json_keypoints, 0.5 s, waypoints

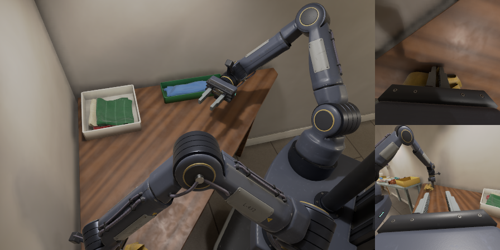R 468 -99 190, 13 99 0, 99 -13 0, 40. L 473 453 14, 0 0 -100, 15 -99 0, 7. Base. Camera 233 519 889, 28 -56 -78, -87 -49 4
{"right": {"points": [452.6, -218.3, 190.3, 438.1, -95.4, 190.1, 497.9, -103.1, 190.1]}, "left": {"points": [472.9, 453.5, 134.1, 474.7, 440.1, 14.1, 470.6, 466.8, 14.1]}, "base": [0.0, 0.0, 0.000]}

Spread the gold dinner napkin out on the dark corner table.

{"right": {"points": [452.5, -218.5, 190.8, 438.0, -95.6, 190.6, 497.8, -103.3, 190.6]}, "left": {"points": [454.9, 445.1, 195.8, 467.6, 434.5, 76.2, 464.6, 459.5, 76.4]}, "base": [0.1, 0.0, 0.000]}
